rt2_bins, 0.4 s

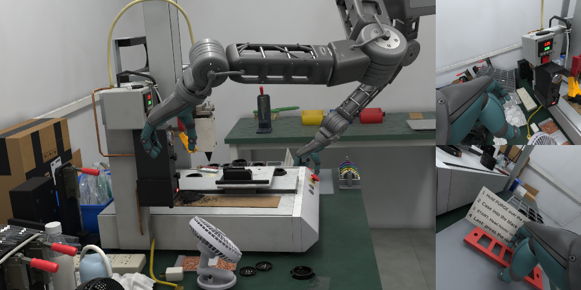R 383 -180 29, 4 3 -100, 89 46 5, 33, tips 15 14 125, 15 80 126, 6 43 74, -10 40 66. L 230 690 367, 16 -29 -94, -88 -48 0, 60, tips 15 -9 125, 21 -84 125, 5 -84 125, -13 -85 122. Base. Camera -518 1485 629, 60 -76 -24, -79 -60 -7

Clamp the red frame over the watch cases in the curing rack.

0 128 128 126 128 128 128 167 128 128 128 128 128 128 128 128 128 128 128 128 128 128 128 128 128 128 96 128 128 128 128 128 128 128 128 128 128 128 128 128 128 128
